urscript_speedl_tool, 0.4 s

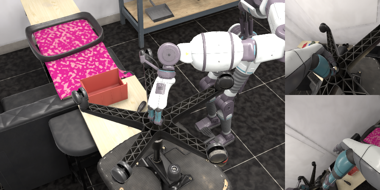R -46 657 1557, 1 33 -94, -96 25 8, 119, tips 21 -14 152, 30 130 154, 6 130 155. L 30 969 825, 3 100 3, 25 -3 97, 6, tips 21 -45 153, 34 -71 155, 9 -71 154. Camera 1388, -2 72 70, 100 3 0

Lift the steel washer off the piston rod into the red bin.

speedl(in_tool([0.000, 0.000, 0.000, 0.00, 0.00, 0.00]), a=5) # right
rq_move(0) # right
set_thumb([0.000, 0.000, 0.000]) # right
set_index([0.000, 0.000, 0.000]) # right
set_middle([0.000, 0.000, 0.000]) # right
speedl(in_tool([0.001, 0.000, 0.008, 0.00, 0.00, 0.00]), a=5) # left
rq_move(243) # left
set_thumb([0.000, 0.000, 0.000]) # left
set_index([0.000, -0.001, -0.003]) # left
set_middle([0.002, 0.000, 0.001]) # left
